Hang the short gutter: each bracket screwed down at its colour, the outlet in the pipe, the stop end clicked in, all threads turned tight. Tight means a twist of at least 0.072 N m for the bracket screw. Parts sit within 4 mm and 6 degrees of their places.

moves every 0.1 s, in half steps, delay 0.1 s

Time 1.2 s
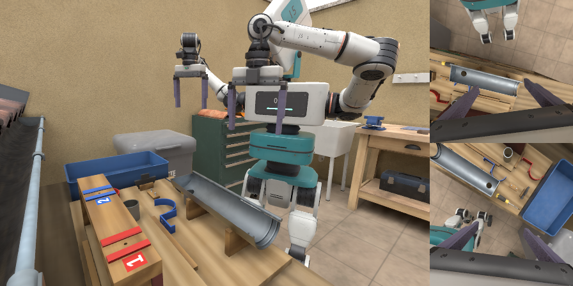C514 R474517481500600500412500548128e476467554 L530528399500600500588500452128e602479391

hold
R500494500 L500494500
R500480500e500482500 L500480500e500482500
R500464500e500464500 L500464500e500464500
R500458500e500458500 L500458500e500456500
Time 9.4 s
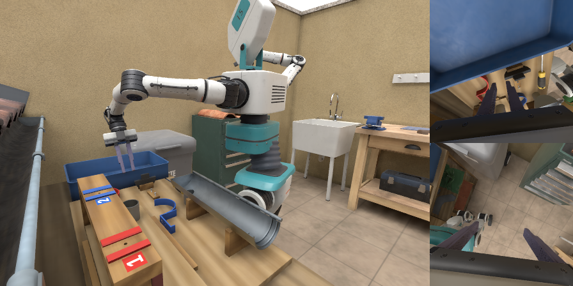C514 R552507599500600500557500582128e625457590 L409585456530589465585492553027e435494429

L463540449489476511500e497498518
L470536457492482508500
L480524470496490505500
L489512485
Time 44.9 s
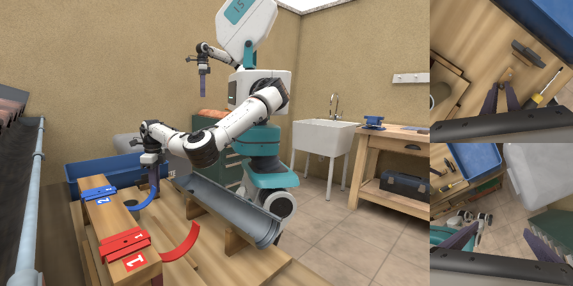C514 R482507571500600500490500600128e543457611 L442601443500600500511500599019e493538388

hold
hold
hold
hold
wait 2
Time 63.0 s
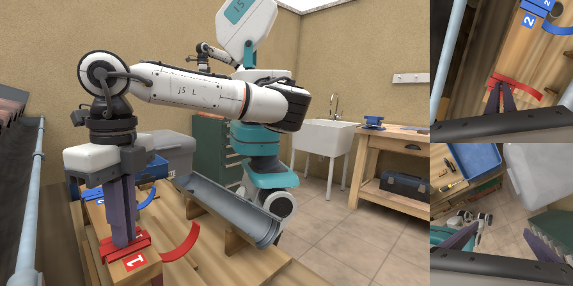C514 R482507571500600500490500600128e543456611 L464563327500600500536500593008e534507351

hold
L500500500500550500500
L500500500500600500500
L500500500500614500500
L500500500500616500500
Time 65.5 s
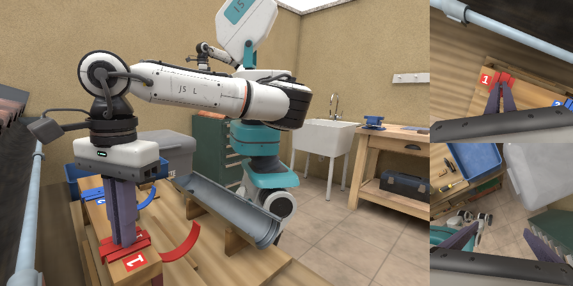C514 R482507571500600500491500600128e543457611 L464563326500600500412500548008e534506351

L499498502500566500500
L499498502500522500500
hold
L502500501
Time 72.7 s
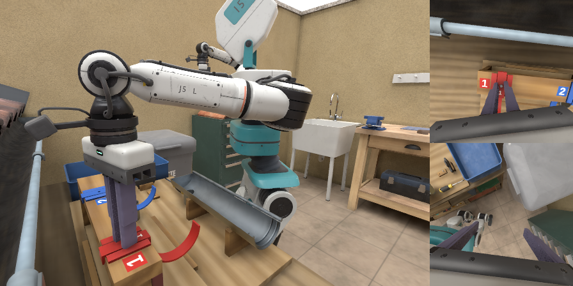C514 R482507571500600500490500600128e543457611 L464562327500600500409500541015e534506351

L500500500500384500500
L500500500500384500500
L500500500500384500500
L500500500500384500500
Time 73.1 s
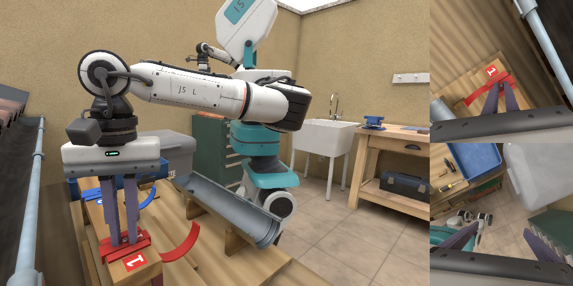C514 R482507571500600500490500600128e543457611 L464562327500600500406500465015e534506351

L500500500500384500500e503494499
L500500500500384500500
L500500500500384500500
L500500500500384500500
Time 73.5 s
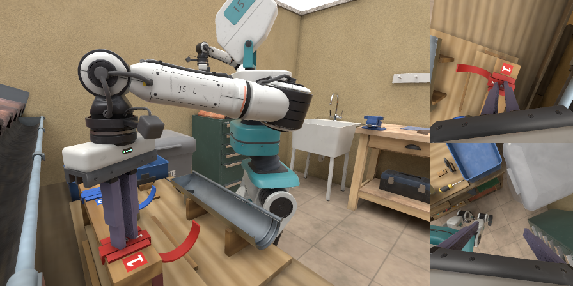C514 R482507571500600500490500600128e543457611 L464562327500600500469500405015e534506351

L500500500500384500500
L500500500500384500500
L500500500500384500500
L500500500500384500500
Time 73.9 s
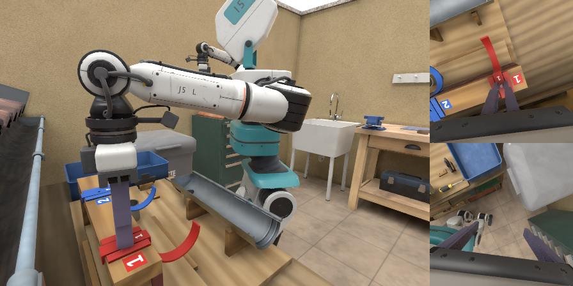C514 R482507571500600500490500600128e543457611 L464562327500600500554500416015e534507351

L500500500500384500500
L500500500500384500500e504494500
L500500500500384500500
L500500500500384500500
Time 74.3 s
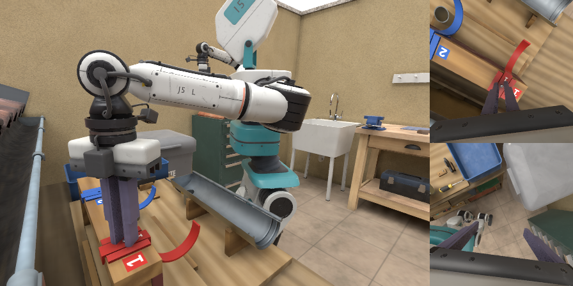C514 R482507571500600500490500600128e543457611 L464562327500600499599500489015e534507351

L500502500502384501500
L500500500499384502500
L503500499500384500500
L503500499500392500485
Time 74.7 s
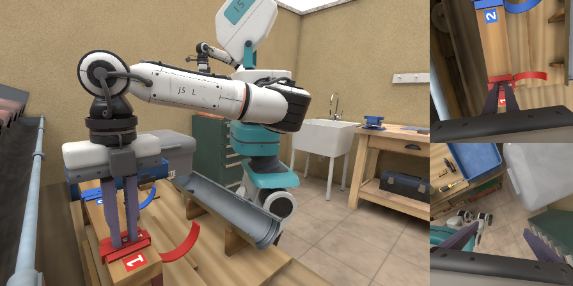C514 R482507571500600500490500600128e543457611 L464562327500600500562500578015e534507351

L500500500500432500500
hold
hold
hold
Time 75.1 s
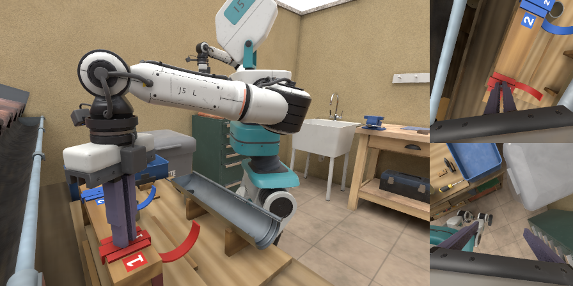C514 R482507571500600500490500600128e543457611 L464562327500600500536500593008e534507351

L500500500500500500500
hold
hold
L499500502500550500500
L499500502500600500500
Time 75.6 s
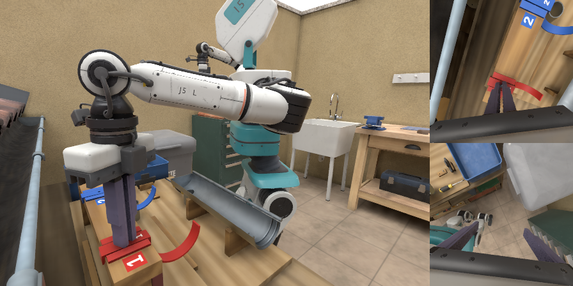C514 R482507571500600500490500600128e543457611 L464562327500600500541500591007e534507351

L500500500500614500500
L500500500500616500500
L500500500500616500500e501490498
L499500502500616500500
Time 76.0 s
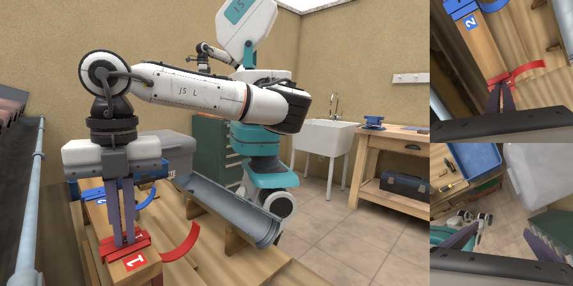C514 R482507571500600500490500600128e543457611 L464562327500600500596500526007e534507351

L499500502500616500500
L499500502500616500500
L500500500500616500500
L500500500500616500500
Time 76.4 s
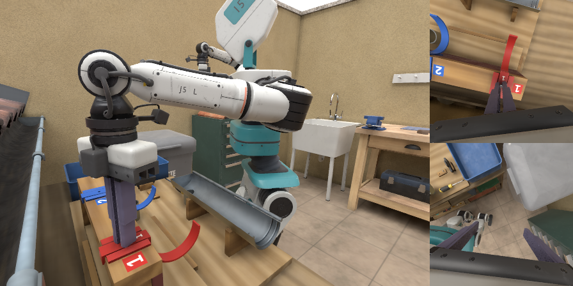C514 R482507571500600500490500600128e543456611 L464562327500600500574500433007e534506351

L500500500500616500500
L499500502500616500500
L500500500500616500500
L500500500500616500500
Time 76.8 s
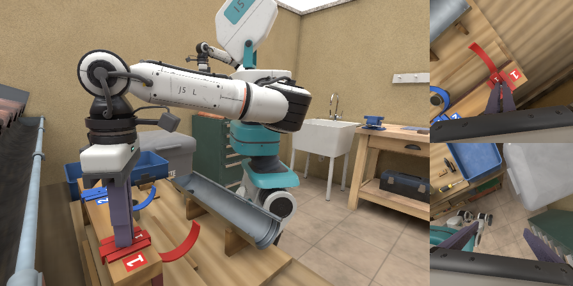C514 R482507571500600500490500600128e543456611 L464562327500600500494500400007e534507351

L500500500500616500500
L500500500500616500500
L500500500500616500500e503494499
L500500500500616500500
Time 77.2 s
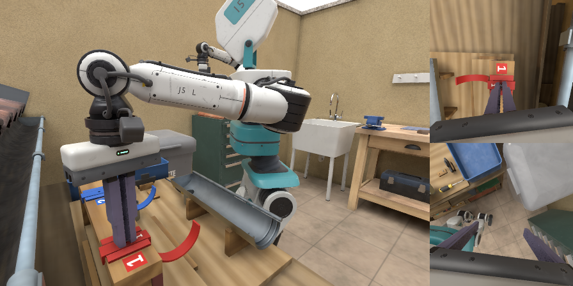C514 R482507571500600500490500600128e543457611 L464562327500600500419500442007e534506351

L500500500500616500500
L500500500500616500500
L500500500500616500500
L500500500500618500500
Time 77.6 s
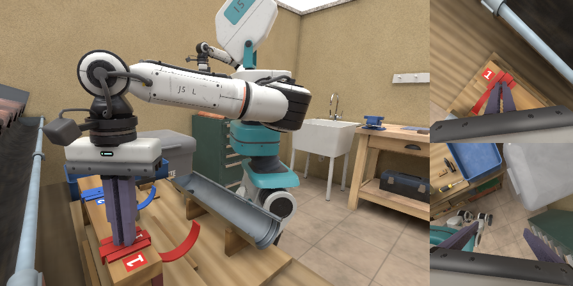C514 R482507571500600500490500600128e543457611 L464562327500600500401500515007e534506351

L500500500502618501500
L500500500502610501510
L500500500500568500508
L500500500500524500500
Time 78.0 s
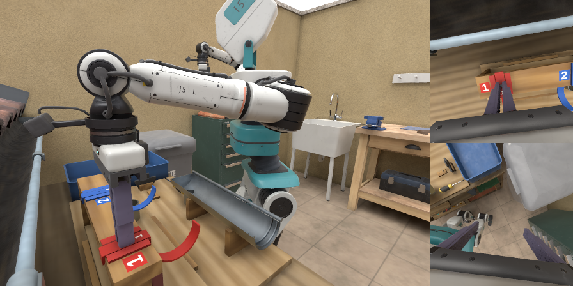C514 R482507571500600500490500600128e543457611 L464562327500600500446500584017e534506351

hold
hold
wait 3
L500482500
L499466502
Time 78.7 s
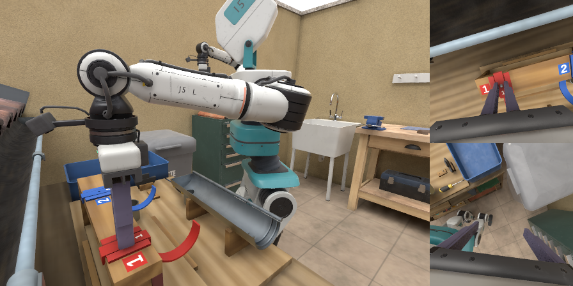C514 R482507571500600500490500600128e543457611 L464562327500600500448500585015e534506351

L496468516500504500500e498488499
L492478534500508500500
L487486557500510500500
L481494581500512500500
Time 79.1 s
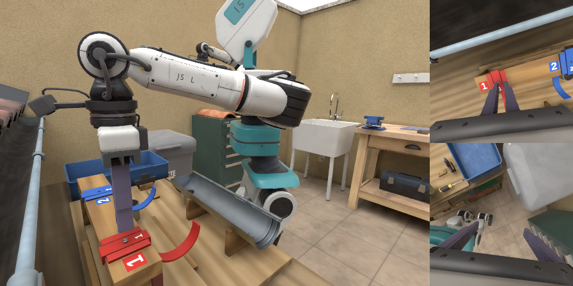C514 R482507571500600500490500600128e543457611 L463556330500600500450500587015e534505351

L476500603500512500500
L472502616500514500500
L472506623501514498500
L471510625503514499500
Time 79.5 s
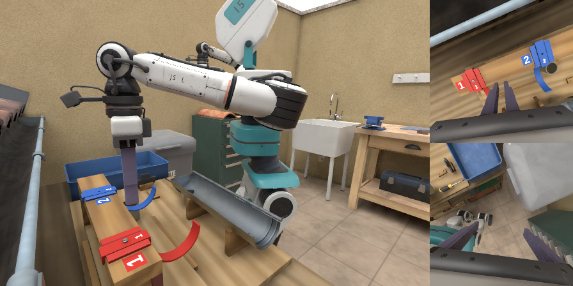C514 R482507571500600500490500600128e543457611 L458555352499600499459501591015e531506352

L469512624502516501500
L469512624500518500503e443512521
L469516624501520498500e436512527
L468520621502522501500e434516533
